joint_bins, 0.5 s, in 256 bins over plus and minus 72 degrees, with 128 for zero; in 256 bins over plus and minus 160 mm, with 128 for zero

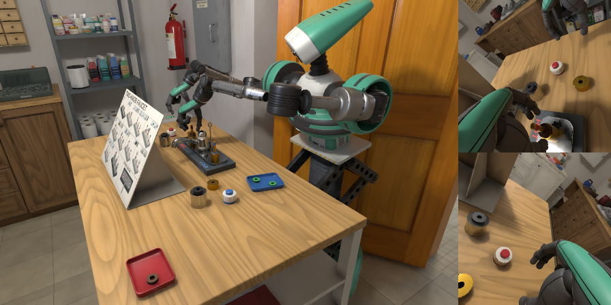R joints -18 70 52 113 66 -81 23, 449 -511 103, 1 1 -100, 95 -31 0, 54, tips 15 12 124, 23 82 126, 7 81 126, -10 40 66, -21 39 59. L joints 111 -13 -91 67 -101 59 -145, 486 -279 94, 0 0 -100, -64 77 0, 40, tips 15 -19 124, 24 -74 125, 7 -74 125, -10 -40 66, -21 -39 59. Torso joints 184. Base. Camera 904 801 519, -43 -79 -43, -87 49 -3

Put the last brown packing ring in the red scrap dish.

128 128 128 128 128 128 128 144 128 128 128 128 128 128 128 128 128 128 128 128 128 128 128 125 128 125 128 126 124 128 15 128 124 128 128 135 128 128 134 128 128 128 128 128 128 128 128 128 128 128
